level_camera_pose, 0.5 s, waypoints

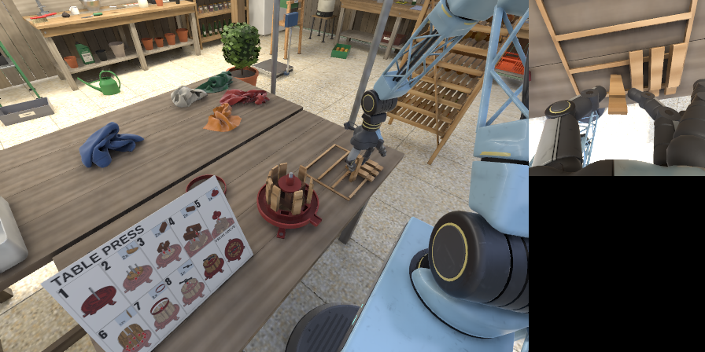R 390 648 748, 4 100 2, 82 -4 58, 37, tips 0 -31 176, 30 123 158, 0 29 178, -30 122 159. Camera 744, 1 70 72, 100 -2 0
R598662437504600502582496558037t500500500i500500500m500500500r500500500

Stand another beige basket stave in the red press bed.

R598658436503600506536494593037i500501499r500502498
